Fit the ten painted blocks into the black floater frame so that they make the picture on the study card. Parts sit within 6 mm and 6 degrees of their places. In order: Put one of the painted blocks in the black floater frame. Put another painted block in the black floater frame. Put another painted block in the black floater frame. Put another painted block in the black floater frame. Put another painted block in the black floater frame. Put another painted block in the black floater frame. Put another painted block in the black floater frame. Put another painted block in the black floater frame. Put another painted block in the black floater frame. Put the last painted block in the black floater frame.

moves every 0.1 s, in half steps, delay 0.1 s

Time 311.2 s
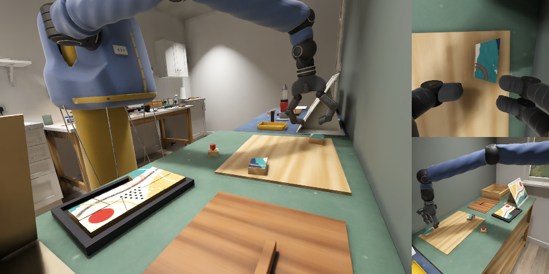C514 R597538427513599499583488445044t500466658i515533661m485533660e484425392

R528512512500500517500e555520633
R528512515500500514500e552526641
R527514513500500508500e541538632
R517514509498500504500e526542605
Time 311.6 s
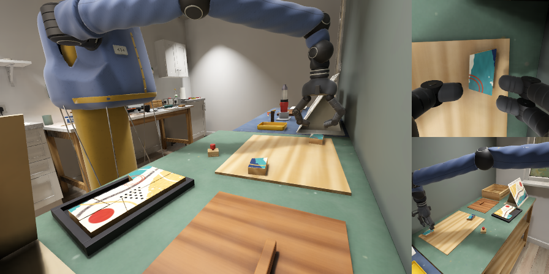C514 R604542429501600501584500445044t500466658i515533661m485533660e496430422

R504506504
hold
hold
hold
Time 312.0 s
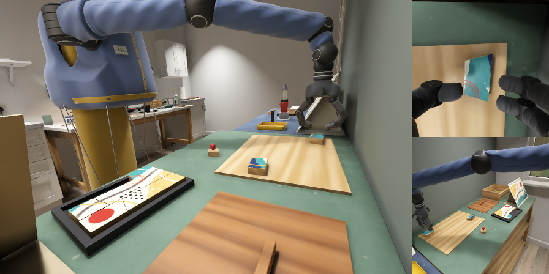C514 R605543430500600500584500445044t500466658i515533661m485533660e497432427

hold
hold
R493500504
R490500504
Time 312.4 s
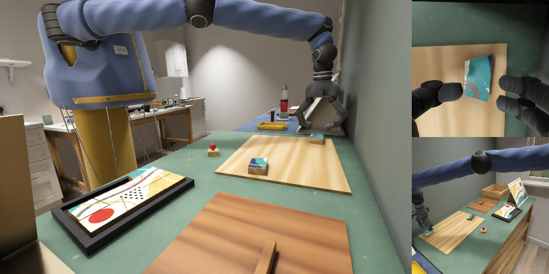C514 R605543430500600500584500445044t500466658i515533661m485533660e497432427

hold
hold
hold
R493512504
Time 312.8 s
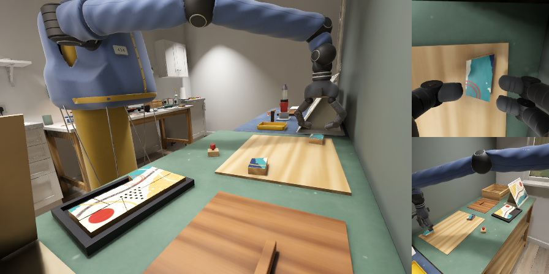C514 R605543430500600500584500445044t500466658i515533661m485533660e497432426

R491526505501500501500
R493532504
R496528504
R496520504
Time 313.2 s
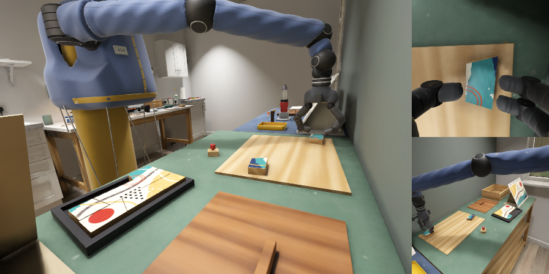C514 R604549430500600501584501445044t500466658i515533661m485533660e497436428

R494512503
hold
R493500501
Rt500505500i500495499m500495499
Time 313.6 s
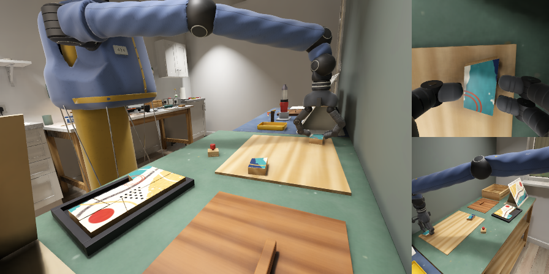C514 R604552430500600501584501445044t500466658i515533661m485533660e497439430

Rt500506500
Ri500495500m500495500
Rt500504500i500495500m500495500
Rt500500499i500499499m500499499
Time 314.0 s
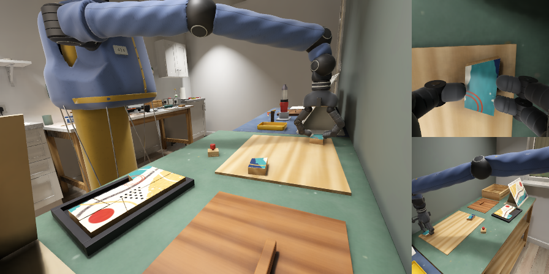C514 R604552430500600501584501445037t500470659i515529661m485529661e497439430

Rt500503498i500497498m500497498
Rt500505497i500496498m500496498
hold
R493496504t500506497i500495498m500495498
R493490504
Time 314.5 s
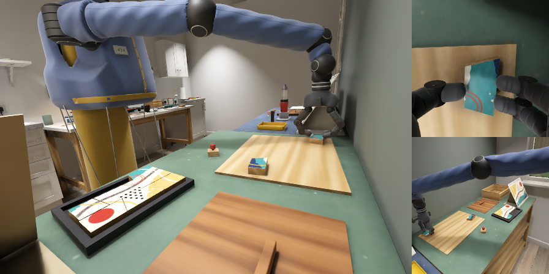C514 R604552430500600501584501445037t500470658i515529660m485529660e497439430

R494484503
R494474500t500506498
R494468503
R494476503
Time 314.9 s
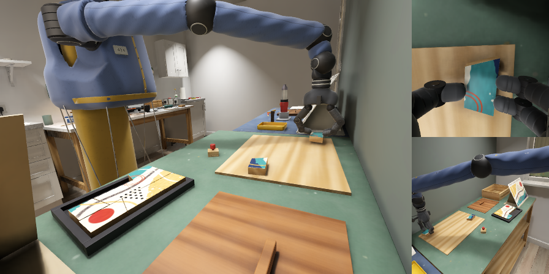C514 R604549431500600501584500445037t500470658i515529660m485529660e497437428

hold
hold
R494498503
R493494501
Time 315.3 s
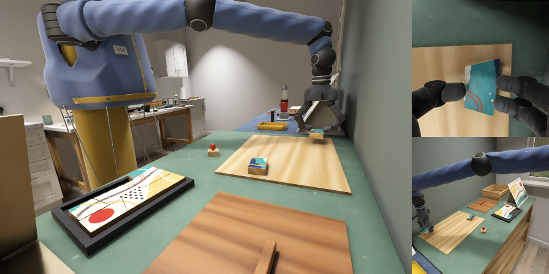C514 R604546431500600501584501445036t500470659i515529660m485529660e497435427

R483482497499496499500
R473472492497492497500
R466472485497490491500
R463478488497488486500
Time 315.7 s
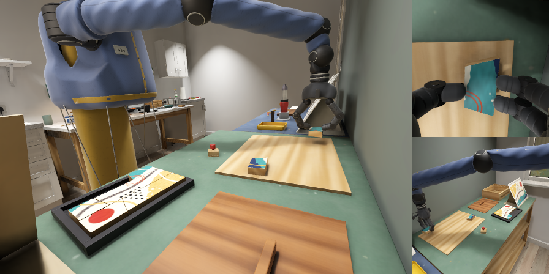C514 R602544429501600499585499448036t500470659i515529660m485529660e495431418

R463482488498488483500
R466482491498488483500e458480410
R465482489496486482500e453478410
R454484486493482476500
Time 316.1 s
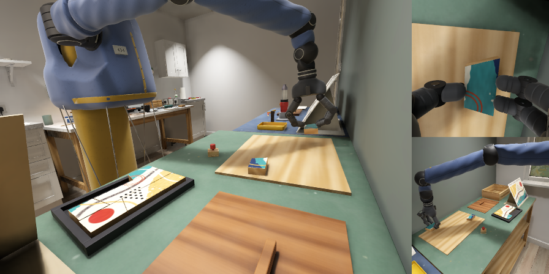C514 R595540426513599497589487456036t500470659i515529660m485529660e485424394

R447486482489480469500
R444482479489478466500
R424484473485468473500e421482404
R403482463476460481500e417472410
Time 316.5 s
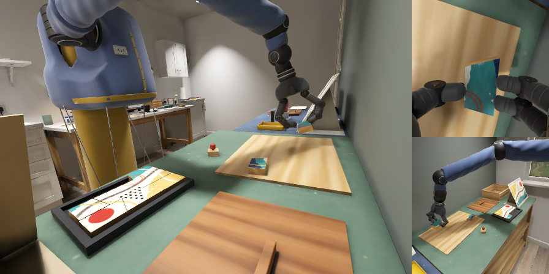C514 R585537422535593493589464471036t500470659i515529660m485529660e469420371

R393482458473454492500e422464425
R391486455472450505500e428456439
R395484454471448511500e437454452
R395488454470448515500e439462456
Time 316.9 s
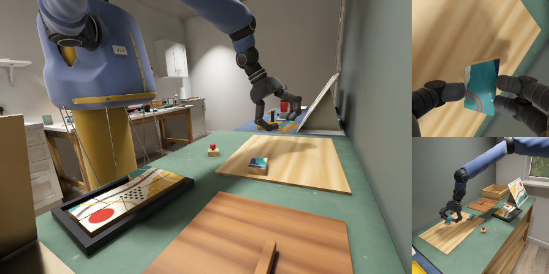C514 R563533413546588489589455510036t500470659i515529660m485529660e452411354

R394490452470446518500e439464459
R396492452471446516500e437462463
R398494454471446516500e436464465
R396494455470444518500e430488459
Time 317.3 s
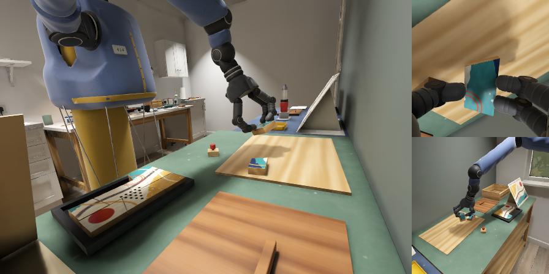C514 R540531402542590487579471553036t500470659i515529660m485529660e438401345

R396494455470442518500e420510452
R398498454471444516500
R398498454473444518500e416512459
R398498454471444519500e413526459
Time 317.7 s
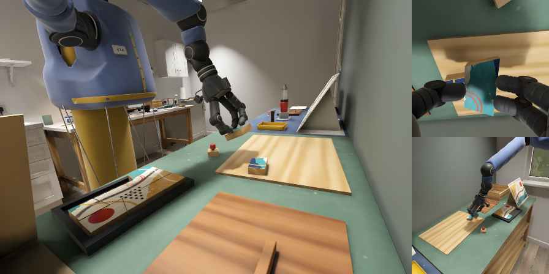C514 R517531392538591484551494586036t500470659i515529660m485529660e420400335

R398500454471444519500e412518463
R396502452473444521500e412504468
R395502454474446519500e411504474
R396502455476446521500e403506474
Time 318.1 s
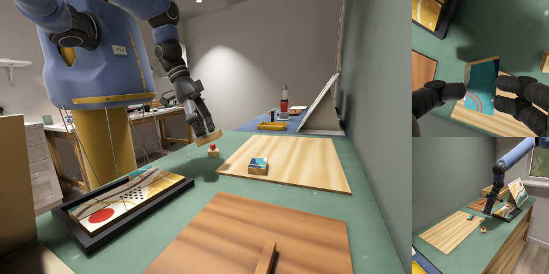C514 R495532382534592481509517598036t500470659i515529660m485529660e400403327

R395506454477446522500e401508478
R395508454478448521500
R395510454482450525500
R396512452489452529500
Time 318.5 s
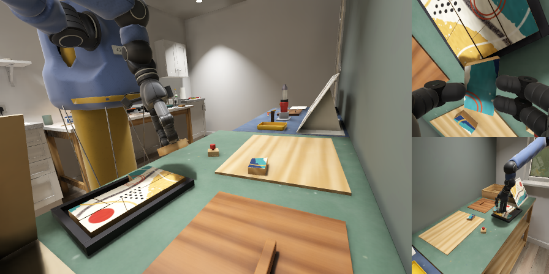C514 R472533371529593478466532589036t500470659i515529660m485529660e378404322

R402516453506456536500
R409518454520458541500e398550495
R420520457523464536500e415558498
R434524466519472526500
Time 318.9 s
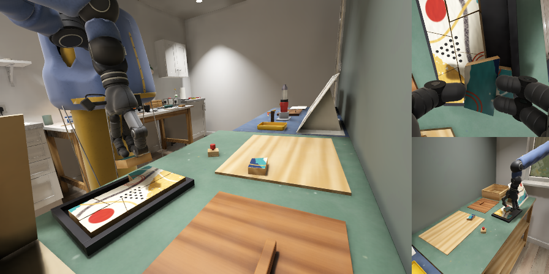C514 R450537361512599488431517571036t500470659i515529660m485529660e354412320

R454524478512482516500
R475518488505488509500
R489508497
hold
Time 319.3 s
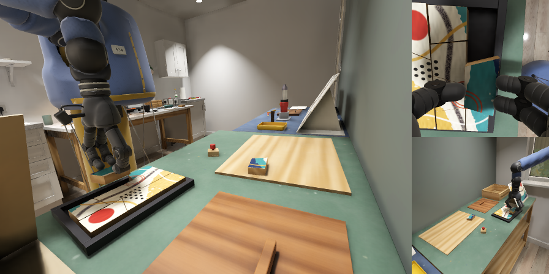C514 R438543356500600500419500559036t500470659i515529660m485529660e345418320

hold
R500498503
hold
hold
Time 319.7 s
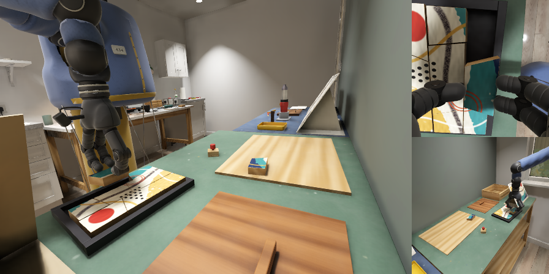C514 R438543355499600500419500559036t500470659i515529660m485529660e345418320

R501496501
R504496502
hold
R500496503
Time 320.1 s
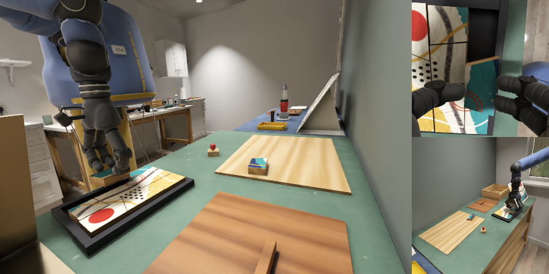C514 R439543355499600500419500559036t500470659i515529660m485529660e346418320

hold
hold
R497506503500500497500
R497516503
R497516503
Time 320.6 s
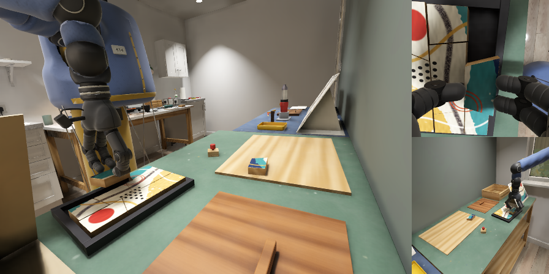C514 R438545355500600500419500559036t500470659i515529660m485529660e345419320

R501510501
R504506502
R506504503
Re497516500
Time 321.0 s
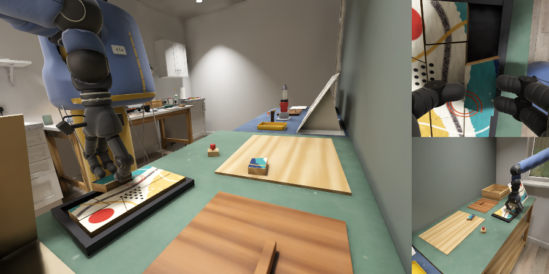C514 R439548355500600500419500559036t500470659i515529660m485529660e346419320

R501500501
R499506501
R500510503
R498510504
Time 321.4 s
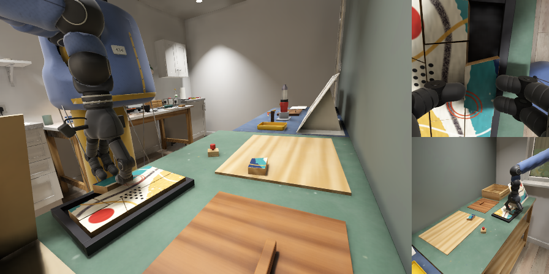C514 R440549355500600500419500559036t500470659i515529660m485529660e347421320

R498506504
R498502504
hold
hold
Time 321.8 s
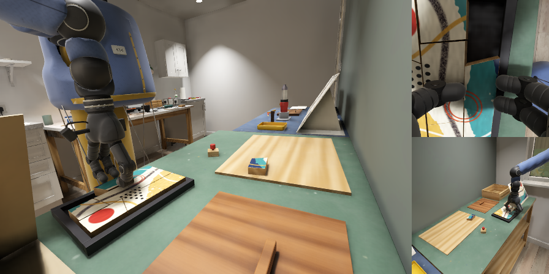C514 R440551356500600500419500559036t500470659i515529660m485529660e347422320

hold
Rt500504498i500497499m500497499
Rt500499500i500499500m500499500
Rt500498500i500502500m500502500
Rt500497500i500503500m500503500
Rt500497500i500504500m500504500
hold
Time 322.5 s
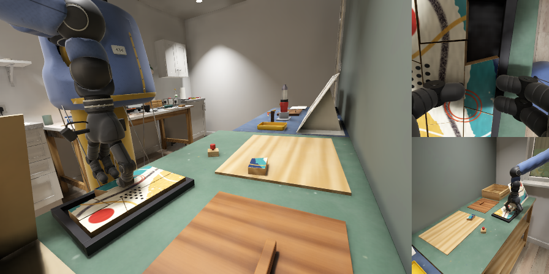C514 R440551356500600500419500559039t500468659i515530660m485530660e347422320

hold
hold
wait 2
R499492501
R500484503
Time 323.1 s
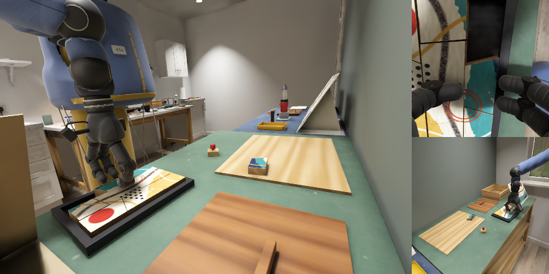C514 R439551356500600500419500559044t500466659i515532660m485532660e347422320

R506472503
R514460506497500497500
R537448512487498490500
R560444520476494481500
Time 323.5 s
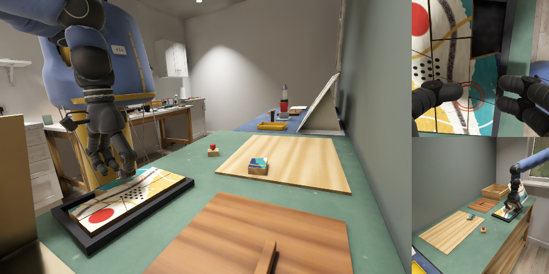C514 R442544356503600498419503559044t500466659i515532660m485532660e347421320

R582450524470492471500
R598458528467492465500
R610466528477492473500e583480500
R614474527488490484500
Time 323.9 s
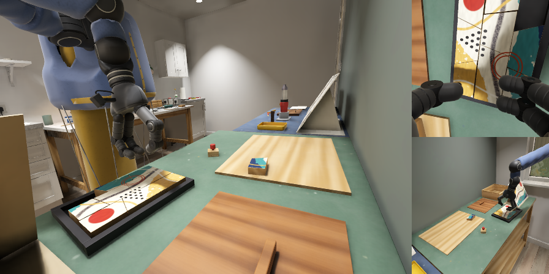C514 R461535360523595478420532551044t500466659i515533660m485533660e357417319

R618482525495488491500
R615488528499488493500
R615492528499490493500e587494513
R617498527500490494500e592496518
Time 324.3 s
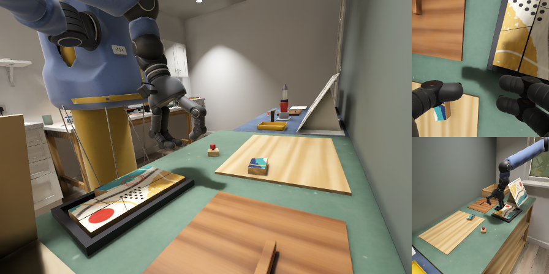C514 R488531365531592477418538543044t500466659i515533660m485533660e380413321

R618504525503488500500e593498522
R617508524507488507500e598502528
R608514521515490522500e608514535
R599518519523492536500
